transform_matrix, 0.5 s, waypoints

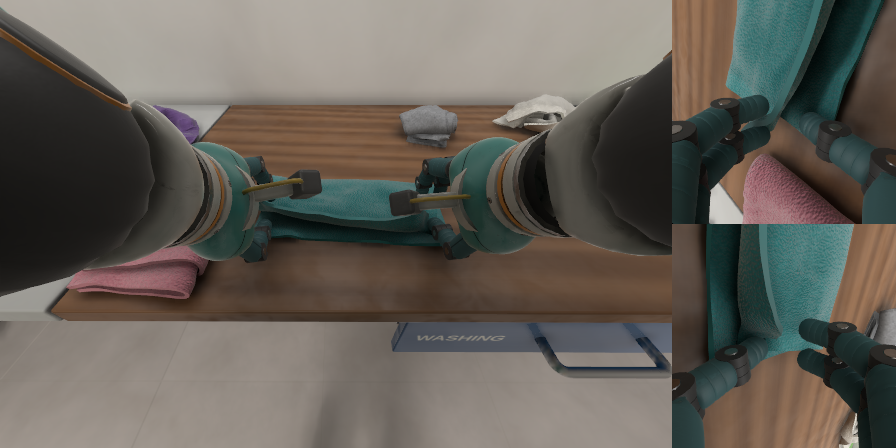R 415 -124 835, 69 0 -72, 71 13 69, 20, tips 0 -20 145, 12 18 147, -12 17 146. L 411 93 836, 71 0 -71, -70 -13 -70, 20, tips 0 19 145, 12 -18 146, -12 -17 146. Base. Head 0 45. Camera 189 0 1034, 71 0 -71, 0 -100 0
right matrix: -0.096 0.713 0.695 0.415 0.991 0.134 0.000 -0.124 -0.093 0.688 -0.719 0.835; gripper: 0.020; thumb: 0.000 -0.020 0.145; index: 0.012 0.018 0.147; middle: -0.012 0.017 0.146
left matrix: 0.094 -0.702 0.706 0.411 -0.991 -0.133 -0.001 0.093 0.095 -0.700 -0.708 0.836; gripper: 0.020; thumb: 0.000 0.019 0.145; index: 0.012 -0.018 0.146; middle: -0.012 -0.017 0.146
base: 0.000 0.000 0.000
head: 0.001 0.785

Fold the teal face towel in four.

right matrix: -0.098 0.714 0.693 0.415 0.991 0.135 0.000 -0.124 -0.093 0.687 -0.721 0.835; gripper: 0.023; thumb: 0.000 -0.022 0.146
left matrix: 0.094 -0.703 0.705 0.410 -0.991 -0.134 -0.001 0.094 0.095 -0.698 -0.709 0.836; gripper: 0.018; thumb: 0.000 0.019 0.146; index: 0.012 -0.017 0.147; middle: -0.012 -0.018 0.147
